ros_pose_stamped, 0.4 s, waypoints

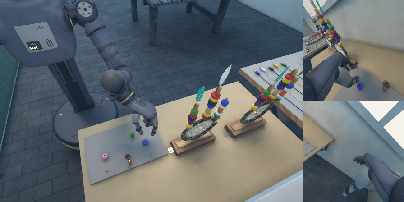R 540 -220 1035, 0 0 -100, 100 0 0, 96, tips 15 -12 123, 21 106 124, 4 106 125, -13 107 122, -28 104 102. L 651 285 845, 36 -7 -93, -54 -83 -15, 14, tips 15 -26 124, 15 -67 126, 6 -43 74, -10 -40 66, -22 -39 60. Base. Camera 907 179 1362, -57 27 -77, 41 91 2
right_pose: {position: {x: 0.5399, y: -0.2198, z: 1.0349}, orientation: {x: 0.707, y: 0.707, z: 0.000, w: 0.000}}
right_gripper: {position: 0.0960}
right_thumb: {thumb_x: 0.0149, thumb_y: -0.0121, thumb_z: 0.1231}
right_index: {index_x: 0.0211, index_y: 0.1057, index_z: 0.1242}
right_middle: {middle_x: 0.0040, middle_y: 0.1063, middle_z: 0.1253}
right_ring: {ring_x: -0.0125, ring_y: 0.1067, ring_z: 0.1216}
right_little: {little_x: -0.0282, little_y: 0.1044, little_z: 0.1022}
left_pose: {position: {x: 0.6514, y: 0.2845, z: 0.8450}, orientation: {x: -0.939, y: 0.289, z: -0.186, w: 0.020}}
left_gripper: {position: 0.0138}
left_thumb: {thumb_x: 0.0150, thumb_y: -0.0264, thumb_z: 0.1243}
left_index: {index_x: 0.0149, index_y: -0.0671, index_z: 0.1256}
left_middle: {middle_x: 0.0064, middle_y: -0.0434, middle_z: 0.0740}
left_ring: {ring_x: -0.0099, ring_y: -0.0400, ring_z: 0.0661}
left_little: {little_x: -0.0215, little_y: -0.0389, little_z: 0.0597}
base: {forward: 0.0000, left: 0.0000, turn_left: 0.000}

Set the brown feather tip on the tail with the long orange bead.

right_pose: {position: {x: 0.5399, y: -0.2199, z: 1.0347}, orientation: {x: 0.707, y: 0.707, z: 0.000, w: 0.000}}
right_thumb: {thumb_x: 0.0149, thumb_y: -0.0120, thumb_z: 0.1231}
left_pose: {position: {x: 0.6692, y: 0.2099, z: 0.7724}, orientation: {x: -0.944, y: 0.280, z: -0.166, w: -0.049}}
left_gripper: {position: 0.0145}
left_thumb: {thumb_x: 0.0145, thumb_y: -0.0259, thumb_z: 0.1249}
left_index: {index_x: 0.0146, index_y: -0.0675, index_z: 0.1256}
left_middle: {middle_x: 0.0056, middle_y: -0.0434, middle_z: 0.0741}
left_ring: {ring_x: -0.0095, ring_y: -0.0401, ring_z: 0.0661}
left_little: {little_x: -0.0210, little_y: -0.0389, little_z: 0.0601}
base: {forward: -0.0001, left: 0.0000, turn_left: 0.000}
